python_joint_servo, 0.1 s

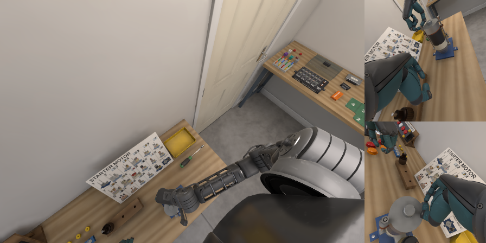R joints -6 24 -66 109 -18 -54 45, 232 49 197, -3 7 -100, 85 53 1, 0, tips 17 36 106, 19 56 108, 7 45 63, -10 43 56. L joints -40 51 -7 107 -99 40 100, 221 311 172, 1 1 -100, -34 94 0, 6, tips 18 -32 106, 18 -62 108, 6 -44 74, -10 -40 65. Torso joints 744. Base. Camera 200 -46 1027, 28 -32 -90, -75 -66 0
right.servo_j([-0.099, 0.413, -1.146, 1.906, -0.312, -0.937, 0.788])
right.gripper.move(0.000)
right.move_thumb(0.017, 0.036, 0.106)
right.move_index(0.019, 0.056, 0.108)
right.move_middle(0.007, 0.045, 0.063)
right.move_ring(-0.010, 0.043, 0.056)
left.servo_j([-0.703, 0.884, -0.125, 1.868, -1.723, 0.696, 1.750])
left.gripper.move(0.006)
left.move_thumb(0.018, -0.032, 0.106)
left.move_index(0.018, -0.062, 0.108)
left.move_middle(0.006, -0.044, 0.074)
left.move_ring(-0.010, -0.040, 0.065)
torso.move(0.744)
base.move(0.000, 0.000, 0.000)

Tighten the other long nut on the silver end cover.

right.servo_j([-0.100, 0.413, -1.146, 1.907, -0.312, -0.942, 0.789])
right.move_thumb(0.020, 0.048, 0.099)
right.move_index(0.021, 0.043, 0.100)
right.move_ring(-0.010, 0.044, 0.056)
left.servo_j([-0.702, 0.883, -0.126, 1.868, -1.723, 0.696, 1.750])
left.move_middle(0.006, -0.043, 0.074)
left.move_ring(-0.010, -0.040, 0.066)
